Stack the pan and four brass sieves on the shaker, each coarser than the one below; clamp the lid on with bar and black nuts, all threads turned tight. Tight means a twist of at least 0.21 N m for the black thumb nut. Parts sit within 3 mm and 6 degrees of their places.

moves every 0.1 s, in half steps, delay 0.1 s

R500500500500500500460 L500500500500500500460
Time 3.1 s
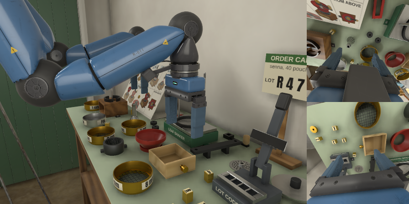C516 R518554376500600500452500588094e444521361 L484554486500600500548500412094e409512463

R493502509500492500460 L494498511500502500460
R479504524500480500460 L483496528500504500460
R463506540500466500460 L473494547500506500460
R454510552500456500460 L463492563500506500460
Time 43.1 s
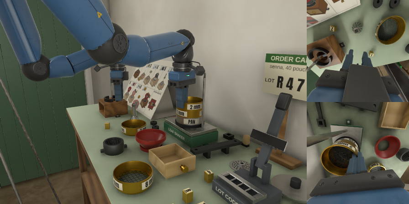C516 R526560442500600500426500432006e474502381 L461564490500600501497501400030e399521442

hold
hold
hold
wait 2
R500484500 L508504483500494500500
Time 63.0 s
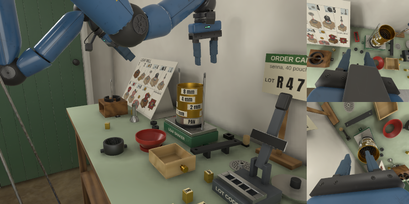C516 R549519435511599507403512479045e488492381 L478517470562573527539501408044e383523431

R558498433500482497500
R549500442500484497500
R537502456500488497500
R526502467498490499500
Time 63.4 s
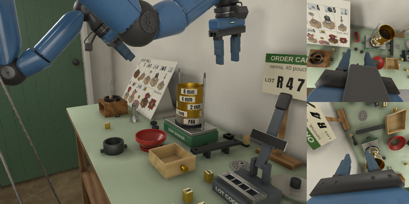C516 R561519421512599509407515466045e493492374 L478517470562573527539501408044e383523431

R514500483
hold
hold
hold
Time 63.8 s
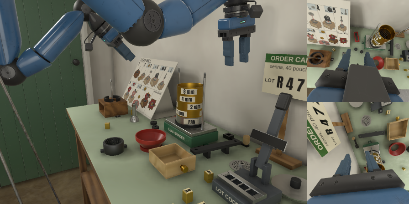C516 R564519418512599508408514463045e494491373 L478517470562573527539501408044e383523431

hold
R498502499 L500502500
R498510499e498512499 L500510500e498510499
R500520500e500522500 L500520500e500522500
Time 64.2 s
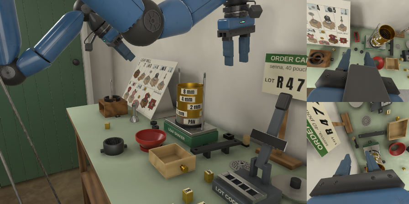C516 R563519418512599508408515463045e494492373 L478518470562573527539501408044e383523430

R500530500e500532500 L500530500e500534500
R500538500e500538500 L500538500e498538499
R500548500e498544499 L500548500e492540497
R500548500e498544499 L500550500e492540497
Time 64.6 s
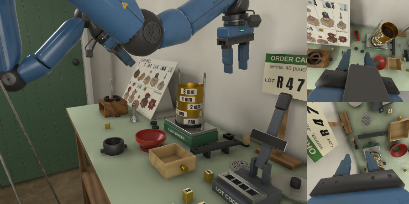C516 R563527418512599508408514463045e494501373 L478525470562573527539501408044e382531430

R500542500e498542499 L498544499e496540499
R500538500e500540500 L498538499e498540499
R500538500e500540500 L500538500e498540499
R500536500e500540500 L500538500e500540500
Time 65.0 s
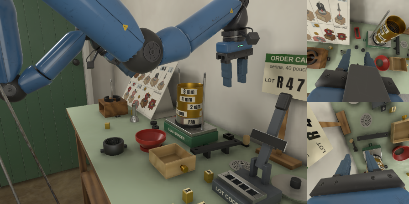C516 R563537418512599508408515463045e494509373 L478535470562573527539501408044e382540430

R500538500e500540500 L500538500e500540500
R500538500e500540500 L500536500e500540500
R500540500e500540500 L500538500e498540499
R500538500e500540500 L500538500e498540499
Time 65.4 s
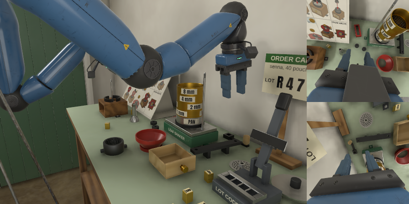C516 R563546418512599508408515463045e494518373 L478544470562573527539501408044e382549430

R500536500e500540500 L500536500e500540500
R500536500e500540500 L500538500e500540500
R500538500e500542500 L500540500e498540499
R500540500e500542500 L498540499e498540499
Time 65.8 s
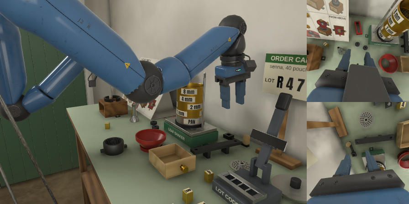C516 R564554418512599508408515463045e494527373 L478553470562573527539501408044e382557430

R500540500e498542499 L498540499e498540499
R498540499e498542499 L500540500e498540499
R498538499e500540500 L500538500e500540500
R500538500e500540500 L500536500e500540500
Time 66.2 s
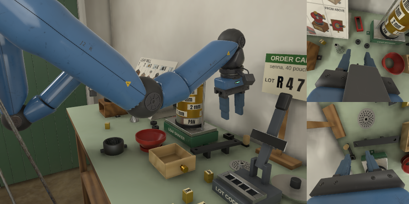C516 R563563418512599508408515463045e494536373 L478561470562573527539501408044e382566430

R500536500e500540500 L500536500e500540500
R500530500e502538501 L500532500e504540501
R500520500e503532502 L500522500e508536503
R500510500e502518501 L500510500e506520502
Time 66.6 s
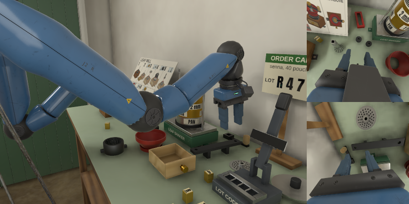C516 R563570418512599508408515463045e494544373 L478569470562573527539501408044e383575430

hold
hold
hold
hold
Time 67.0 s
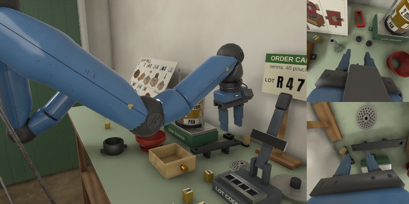C516 R563571418512599508408515463045e494544373 L478570470562573527539501408044e383575431

R501500498501500498500
R506486492504498495500
R514468483506498492500
R519452472508496486500
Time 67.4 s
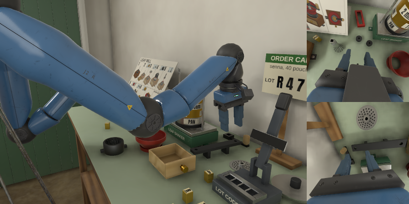C516 R564569417515598510409518463045e494545372 L478570470562574527539501408044e383575431

R524442466511494483500
R531430461512494481500
R535420456515494478500
R534416453516494477500
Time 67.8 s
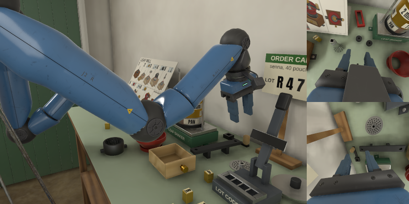C516 R570555409527594520414532461045e497545366 L478570470562573527539501408044e383575431

R534416450516494480500
R532416449515494481500
R532416446515494481500
R533420445514494483500
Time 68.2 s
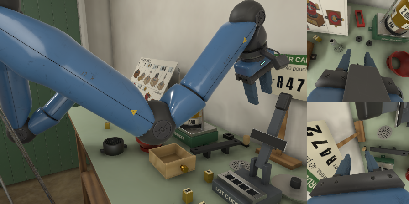C516 R578537398540586532422550463045e503542359 L478570470562573527539501408044e383575431

R534424440511494486500
R538436433509494489500
R541454425505492494500
R543488422500490503500
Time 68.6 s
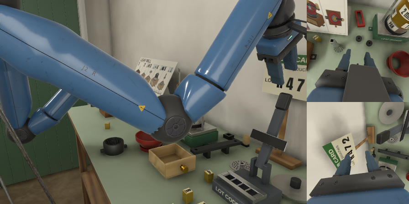C516 R586521384546579541429560463045e510536349 L478570470562573527539501408044e383575431

R542524424496488512500
R535560439491488518500
R525584456487488523500
R511598470483488525500 L499500502
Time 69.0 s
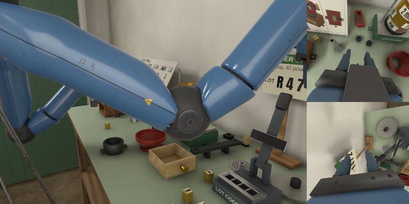C516 R594527370536583541428553456045e514532342 L478570470562573527539501408044e383575431

R500600480482490526500
R492602484482490526500
R487600487483488528500
R482598491483488528500
